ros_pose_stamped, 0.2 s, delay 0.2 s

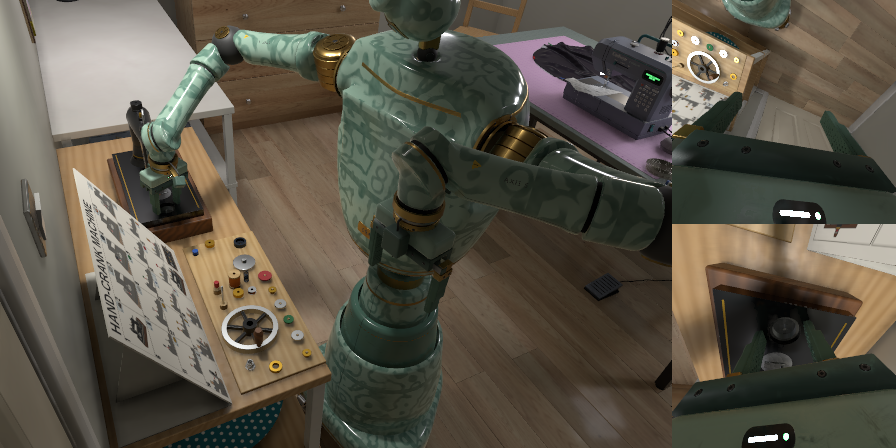R 405 -484 86, 4 -9 -99, 98 22 2, 54. L 338 258 381, 0 0 -100, 0 100 0, 110. Base. Camera 802 599 940, -53 -57 -63, -77 64 7
right_pose: {position: {x: 0.4047, y: -0.4838, z: 0.0861}, orientation: {x: 0.624, y: 0.780, z: -0.025, w: 0.044}}
right_gripper: {position: 0.0536}
left_pose: {position: {x: 0.3384, y: 0.2581, z: 0.3811}, orientation: {x: 0.000, y: 1.000, z: 0.000, w: 0.002}}
left_gripper: {position: 0.1100}
base: {forward: 0.0000, left: 0.0000, turn_left: 0.000}

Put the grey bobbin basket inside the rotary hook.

right_pose: {position: {x: 0.3667, y: -0.4280, z: 0.0943}, orientation: {x: 0.583, y: 0.811, z: -0.022, w: 0.046}}
right_gripper: {position: 0.0487}
left_pose: {position: {x: 0.3383, y: 0.2582, z: 0.3812}, orientation: {x: 0.000, y: 1.000, z: 0.000, w: 0.002}}
base: {forward: 0.0003, left: 0.0001, turn_left: 0.000}
